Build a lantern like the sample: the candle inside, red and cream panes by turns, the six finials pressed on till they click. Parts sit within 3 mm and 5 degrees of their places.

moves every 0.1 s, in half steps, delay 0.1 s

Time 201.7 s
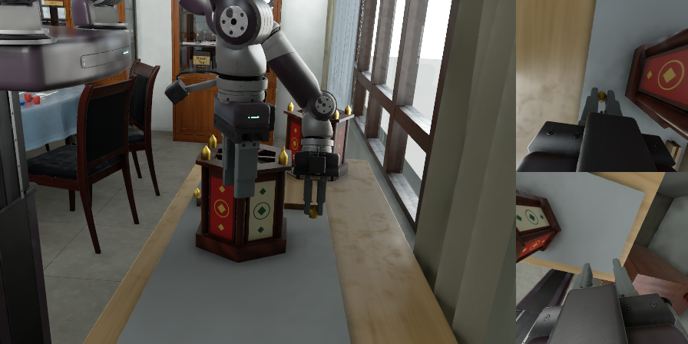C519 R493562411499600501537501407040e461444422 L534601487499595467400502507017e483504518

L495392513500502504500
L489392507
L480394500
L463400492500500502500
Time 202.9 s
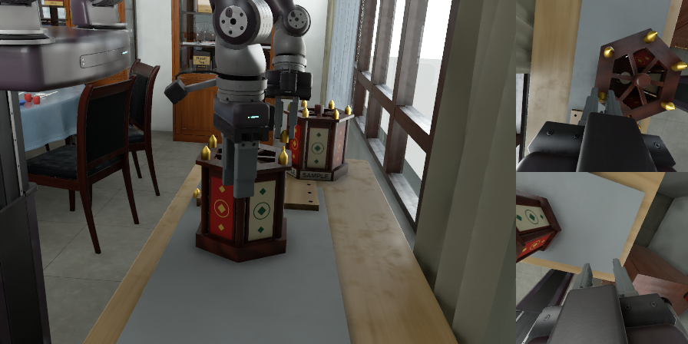C519 R493562411499600501537501407040e462444422 L516562485498594467400500507017e471456517

L498500500
hold
hold
hold
L498500504
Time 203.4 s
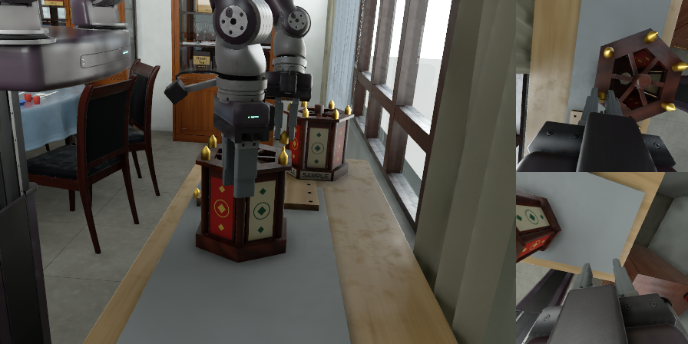C519 R493562411499600501537501407040e461444422 L516562485498594467400500507017e472457517

L497504506
L497506506
L497508506
L498510504
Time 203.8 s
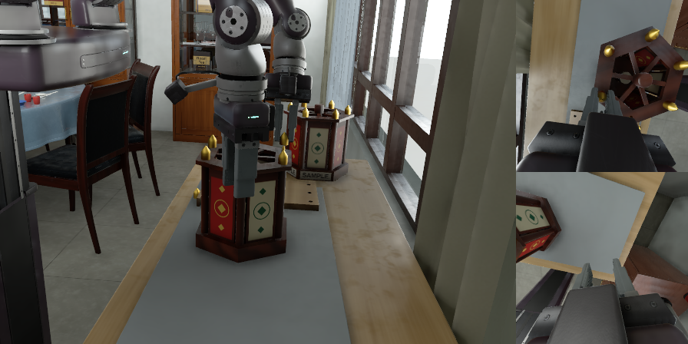C519 R493562411499600501537501407040e462444422 L516563485498594467400500507017e472457517

L498512502
L498514502
L498516502
L498518502
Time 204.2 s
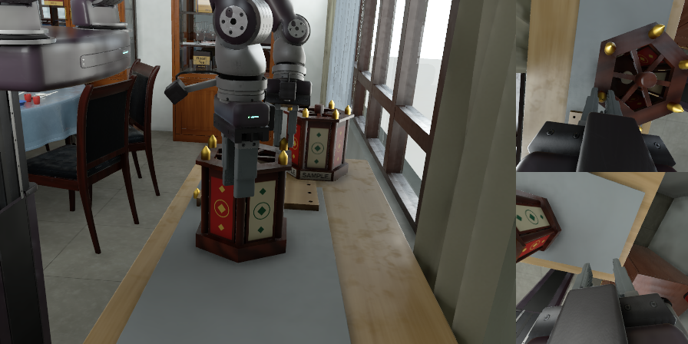C519 R493562411499600501537501407040e462444422 L516566485497594467400500507017e473459517

L496520502
hold
hold
L496510502
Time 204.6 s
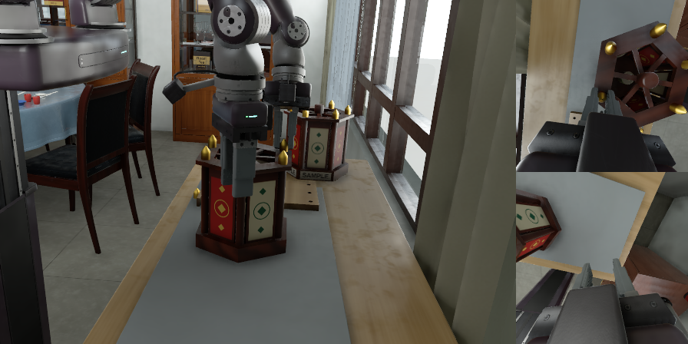C519 R493562411500600501537501407040e462444422 L516567485498594466400501507017e473461517

L496502502
L496500502
hold
hold
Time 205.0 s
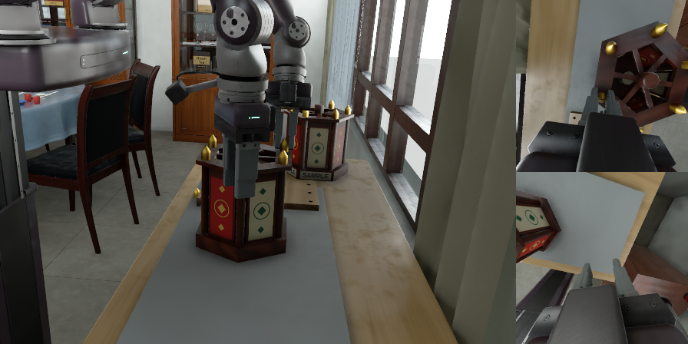C519 R493562411499600501537501407040e462444422 L516567485498594467400500507017e473460517

L496498502500500500500
hold
hold
hold
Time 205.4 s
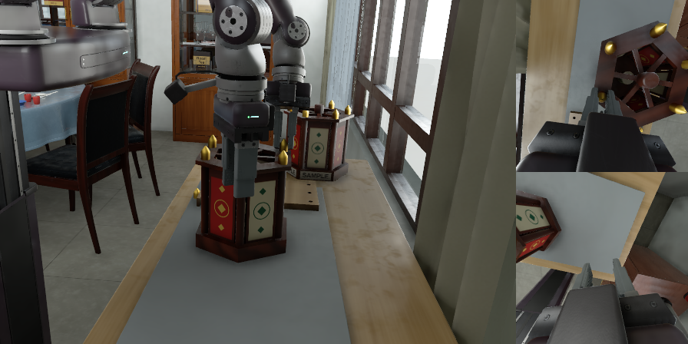C519 R493562411499600501537501407040e461444422 L516567485498594467400500507017e473460517

L498498502500500500510
L498498502500500500509
hold
hold
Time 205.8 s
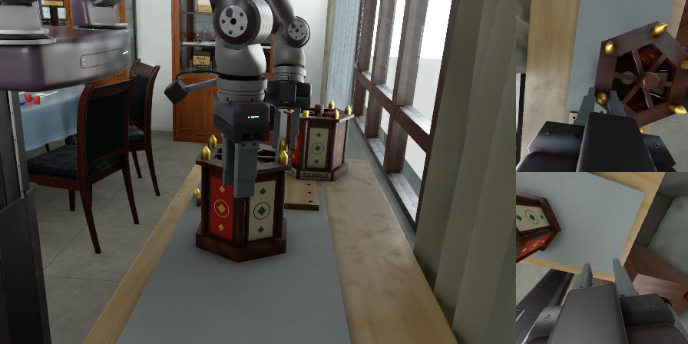C519 R493562411499600501537501407040e461444422 L516567485498594467400500507026e473460517

hold
L498488502
L496476504
L487470513504500500500
L477468524508498501500
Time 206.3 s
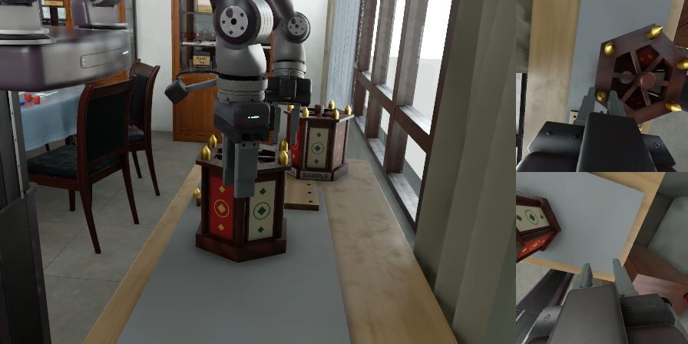C519 R493562411499600501537501407040e462444422 L516565485498594467400500507026e472458518

L466476537516492502500
L457486548524486503512
L454496549528480503500
L459502544528474505500
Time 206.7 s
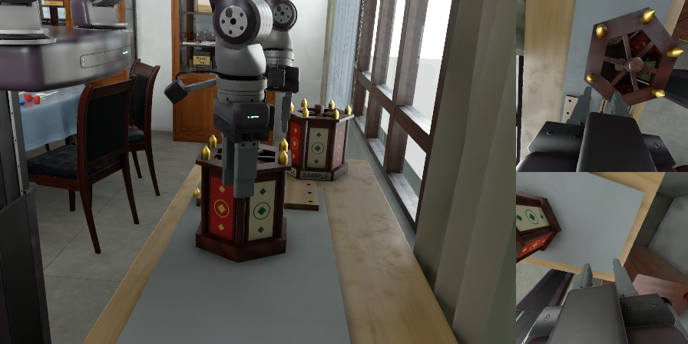C519 R493562411499600501537501407040e462444422 L509560494499598479400499500038e468451518

L462508540526470505500
L464510538522466502500
L464514536518464502500
L462518534514464501500
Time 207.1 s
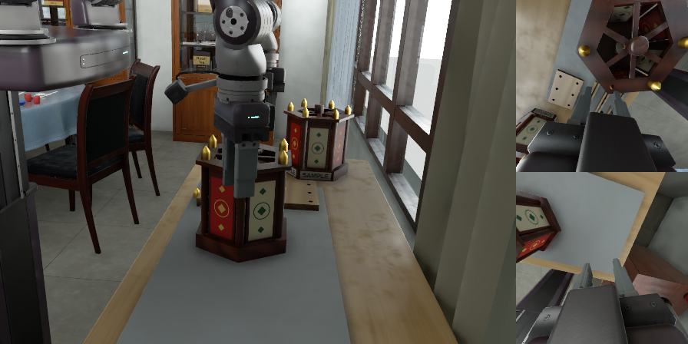C519 R493562411499600501537501407040e462444422 L502562502500600495403499477038e465447517

L462522534508462501500
L460524532504462500500
L463526530502462500500
L463530528502462500500
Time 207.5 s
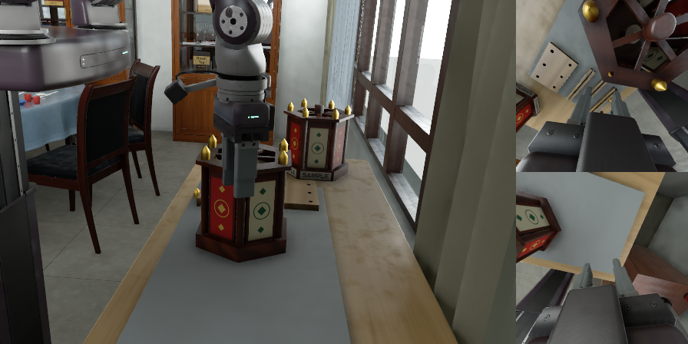C519 R493562411499600501537501407040e462444422 L494567508500600500412500452038e464447518

L465532526500462500500
L465532526500460500500
L465532524500460500500
L465534524500462500500
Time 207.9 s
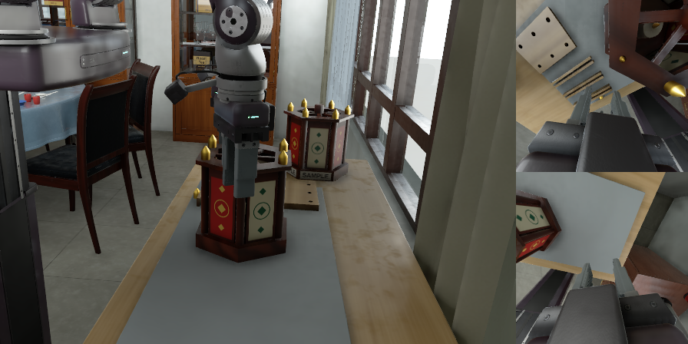C519 R493562411499600501537501407040e462444422 L487574513500600500430500429038e465450520

L465536524500462500500
L467536523500462500500
L467534523500462500500
L465534522502462500500
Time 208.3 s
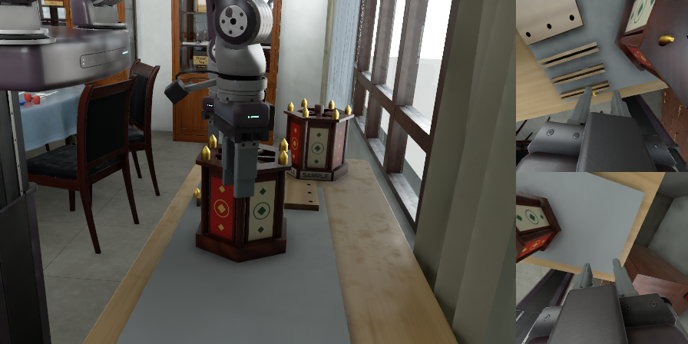C519 R493562411499600501537501407040e462444422 L481581518499600499452499412038e466455522

Re504502500 L467534523502462500500e499532512
Re504500500 L467536523500462500500e482536516
L463540526500462498500
L457544530500466498500
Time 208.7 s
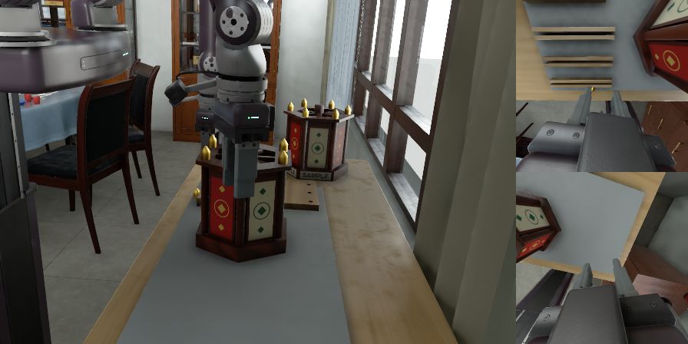C519 R493562411500600500537501407040e462444422 L474589523499600500478500402038e466462524

L455548529500476500500
L457546528500488500500
L463540524500494500500
L472534519
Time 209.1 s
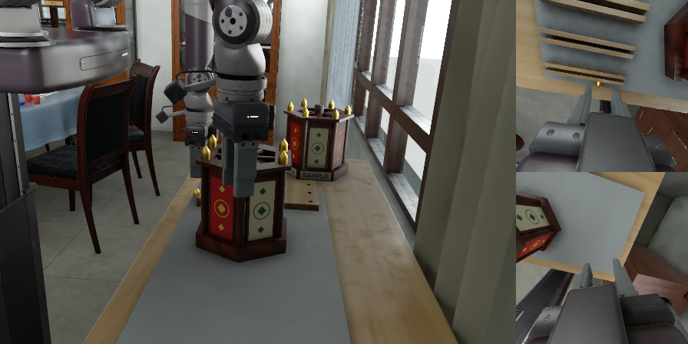C519 R493562411499600501537501407040e462444421 L466599529499600500493500400038e458472529

L483522512502500500500
L491510505
hold
L498500500
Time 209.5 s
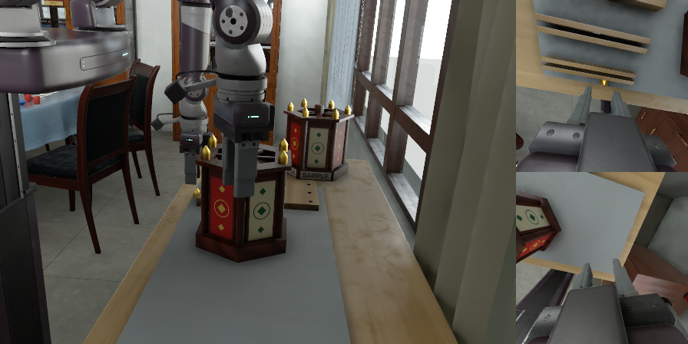C519 R493562411499600500537501407040e462444421 L463604531499600500493500400038e456477531

hold
hold
hold
hold
L500520498500500498500
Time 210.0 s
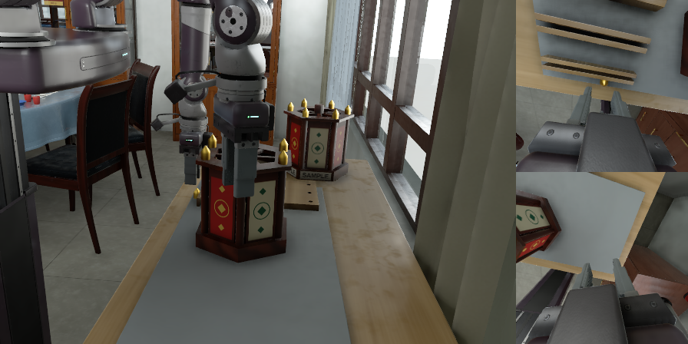C519 R493562411499600500537501407040e462444421 L463604531499600501493500400038e457477531

Re502500500 L502540496e510540497
Re504500500 L500546498e521546496
Re504500500 L500538500e522538498
L498522500498500498500e514522499
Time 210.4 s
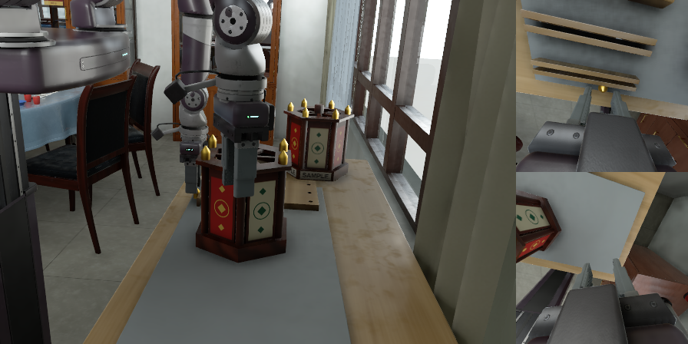C519 R493562411500600500537501407040e462444421 L464610530499600501493501400038e459483530

Le506508501
hold
L496498502500500500470
hold
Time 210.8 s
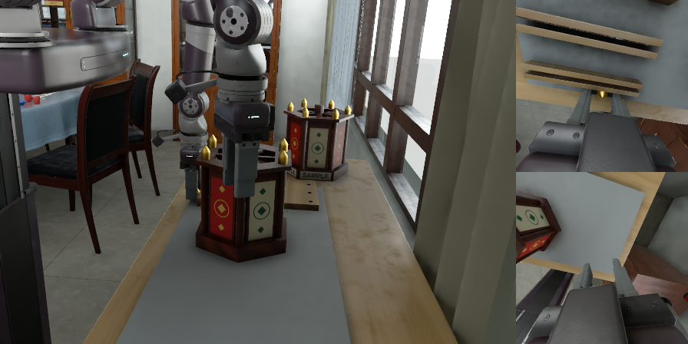C519 R493562411499600500537501407040e462443421 L464613530500600500493500400038e461486530

hold
L500498500
hold
hold
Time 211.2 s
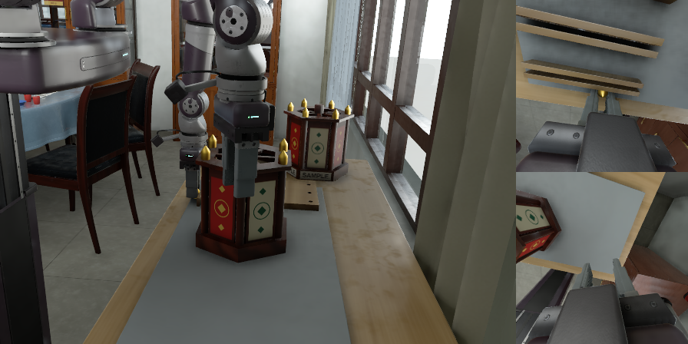C519 R493562411499600500537501407040e462443421 L464613530500600500493500400017e461486530

Re502500500 L502474498e506476497
Re500500500 L507448495e515448492
R498498500e498500500 L518426482e516426482
Re492504501 L533414471e515416473
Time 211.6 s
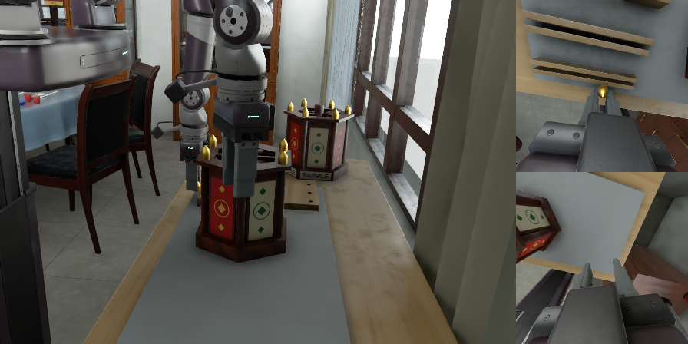C519 R493562411499600500537501407040e462443421 L464606529500600500493500400017e462481530

Re492504501 L538410464500502500500e515414469
L543414458
L545414459e474426479
L546414461
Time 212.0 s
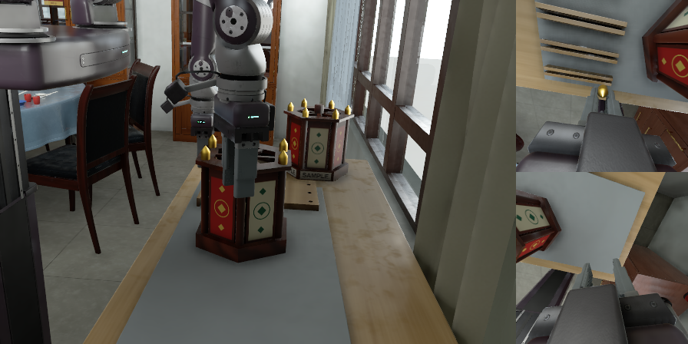C519 R493562411499600500537501407040e461444422 L472590522501600500493500400017e464464524

L546414461
L547418457
L554426449
L559436442
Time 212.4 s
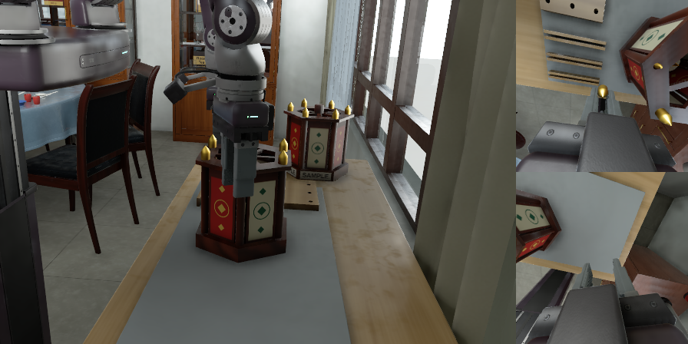C519 R493562411499600500537501407040e461444422 L483571512501600500493500400017e458450521

L559450440
L552464443
L541482454498500498500
L527494469
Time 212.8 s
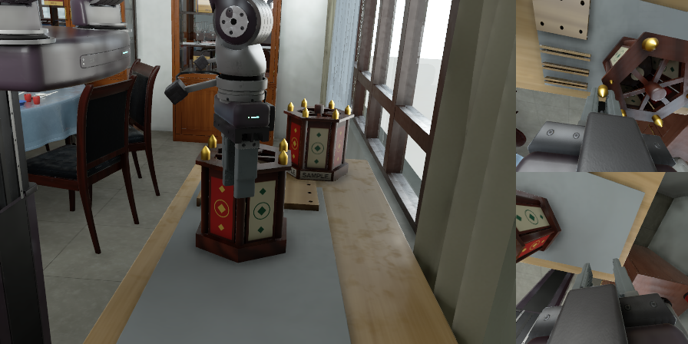C519 R493562411499600500537501407040e461444422 L494562500500600501493501400017e458447516

L514502485
L502504496
hold
L498500502
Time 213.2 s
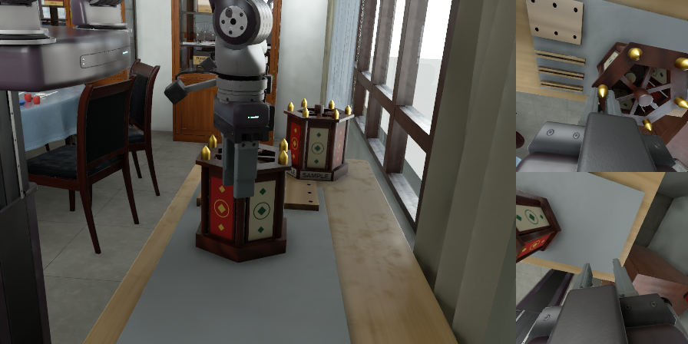C519 R493562411499600501537501407040e461444422 L497563497501600500493500400017e459448513

hold
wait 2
L495500506498500500500
L491502507498500502500
L491504507
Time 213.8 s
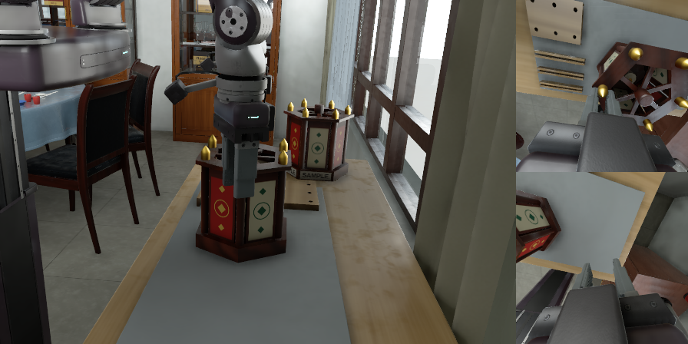C519 R493562411499600501537501407040e461444422 L497563497501600499493499400017e459448513

L491508505
L496510502
L496512500
L498514500
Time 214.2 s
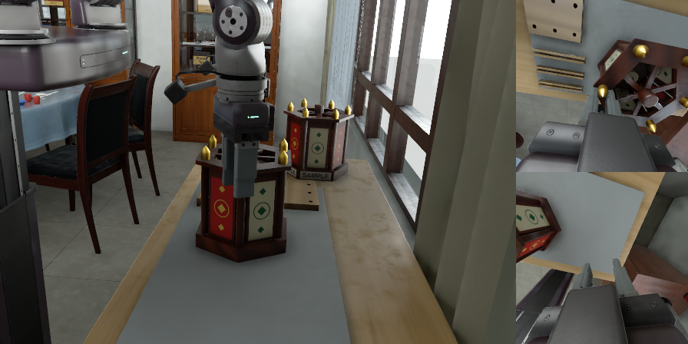C519 R493562411499600501537501407040e461444422 L496565498500600499493499400017e460449514

L498518502
L500518502
L496524504
hold
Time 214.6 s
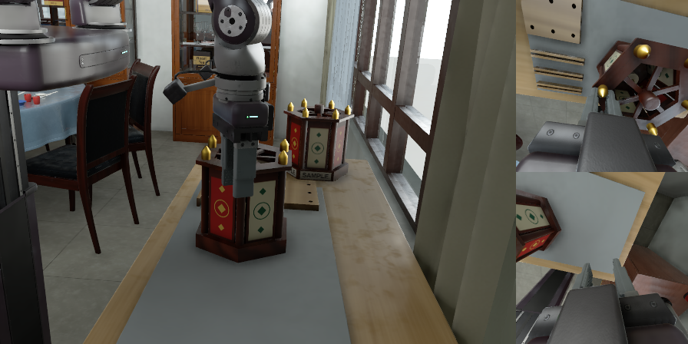C519 R493562411500600501537501407040e461444422 L496567498501600499493499400017e461451513

L496518504
L496506504
L496500504
L496498504
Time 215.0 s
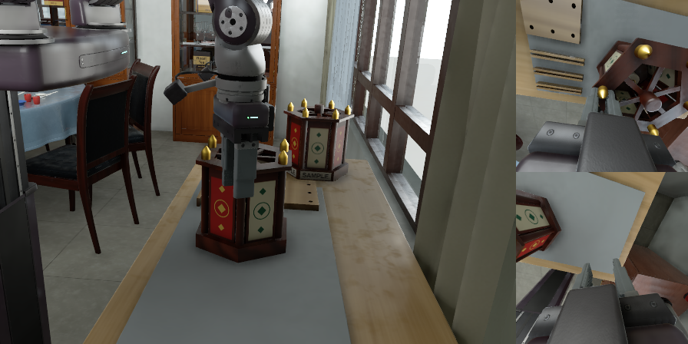C519 R493562411499600501537501407040e461444422 L496568498501600499493499400017e461452513

hold
hold
hold
hold
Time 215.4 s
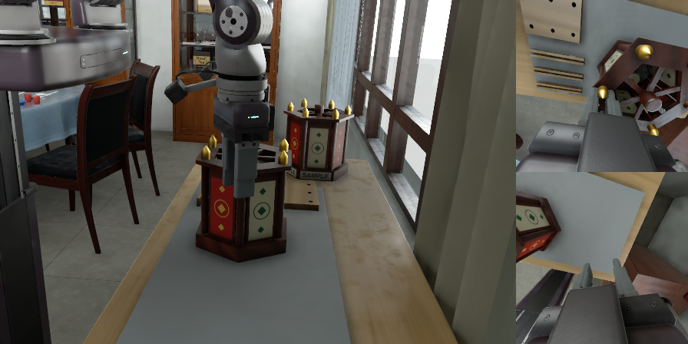C519 R493562411499600501537501407040e461444422 L496568498500600499493499400017e461452513

hold
L498498502500500500510
L498498502500500500509
hold
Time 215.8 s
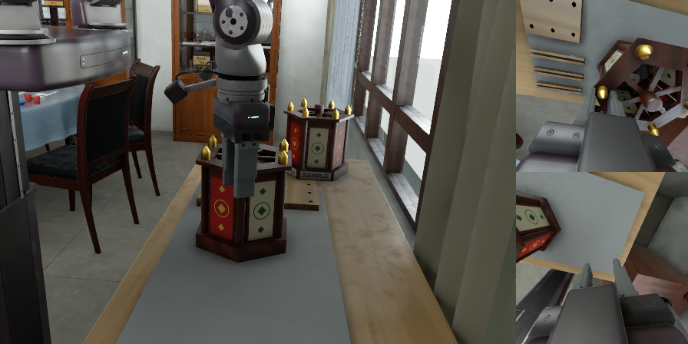C519 R493562411499600501537501407040e461444422 L496568498500600499493499400026e461452513

hold
hold
L498490502
L498480502
L499472508
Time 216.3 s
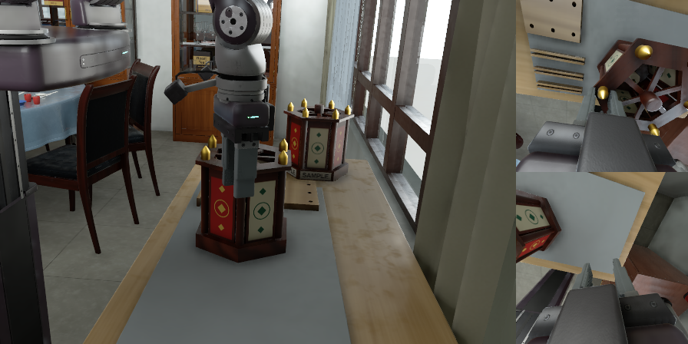C519 R493562411499600501537501407040e461444422 L496567498500600499493499400026e461451513

L498468516
L499470528500506500500
L502474540502512500500
L504482555502520502500
